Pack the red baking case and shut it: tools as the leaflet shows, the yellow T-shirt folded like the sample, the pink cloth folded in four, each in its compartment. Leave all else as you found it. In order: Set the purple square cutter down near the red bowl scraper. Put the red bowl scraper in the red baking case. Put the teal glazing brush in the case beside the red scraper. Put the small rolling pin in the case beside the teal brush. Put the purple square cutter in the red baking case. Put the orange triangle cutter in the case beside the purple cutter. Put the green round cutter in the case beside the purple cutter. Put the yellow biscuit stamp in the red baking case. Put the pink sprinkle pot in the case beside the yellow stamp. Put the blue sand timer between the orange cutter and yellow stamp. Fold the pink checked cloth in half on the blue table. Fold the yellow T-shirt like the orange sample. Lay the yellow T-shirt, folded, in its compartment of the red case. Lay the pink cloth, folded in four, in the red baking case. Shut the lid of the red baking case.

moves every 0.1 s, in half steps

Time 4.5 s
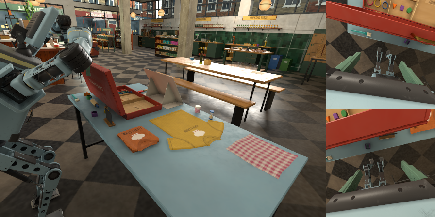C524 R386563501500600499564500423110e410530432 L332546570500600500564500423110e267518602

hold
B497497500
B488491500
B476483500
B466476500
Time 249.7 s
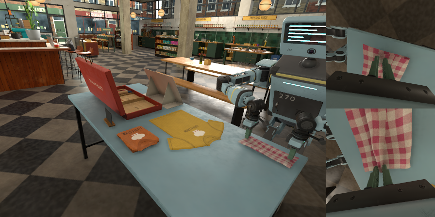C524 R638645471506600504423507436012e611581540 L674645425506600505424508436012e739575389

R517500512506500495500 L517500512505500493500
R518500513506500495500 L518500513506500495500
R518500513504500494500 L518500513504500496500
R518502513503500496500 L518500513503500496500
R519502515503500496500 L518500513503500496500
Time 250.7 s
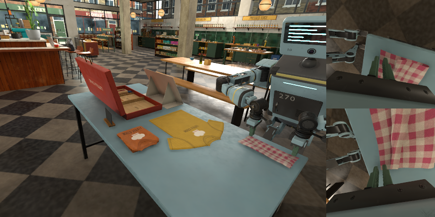C524 R648645478513599510424516437012e611582543 L684645432513599510425516436012e743576388

R519500515e499498503 L519500515502500499500
R512500510502500499500 L511500508
L504500503
hold
hold
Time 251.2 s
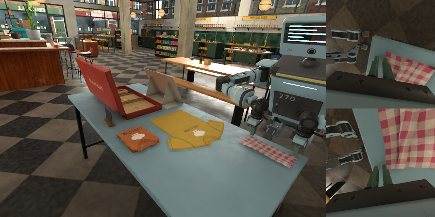C524 R650645480513599511424517437012e610582543 L687645434513599511425517437012e744576388

R494492492498500501500 L488492495
R487484484497500504503 L475486486499502503503
R481482476496500506500 L462482479496502504500e482482505
R475484468496500506500 L455482473494500505500e477482507
R470490463496500504500 L447490471495500507500e475488508
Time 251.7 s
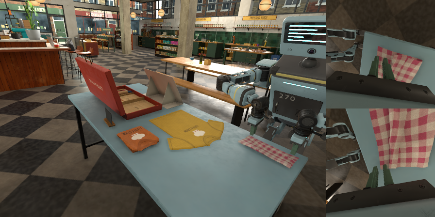C524 R647642476510599509424513437015e611580540 L681642431511599509424514437012e740573389

R471500461494500505500 L444500470495500507500
R470508463495500507500 L449504470496500504500
R470510468 L453508470496500504500
R478514478499498503500 L466514477497500504500
R485514488 L479516486
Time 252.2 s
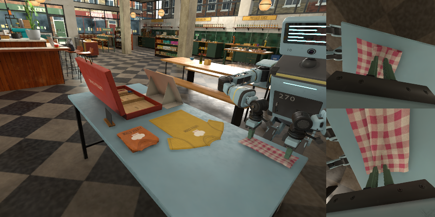C524 R639643466506600505424508436015e612580536 L667643422506600505423508436015e734574392

R495508494498500501500 L490512494
R499502498
hold
R500500500
hold
R500504500 L498502496
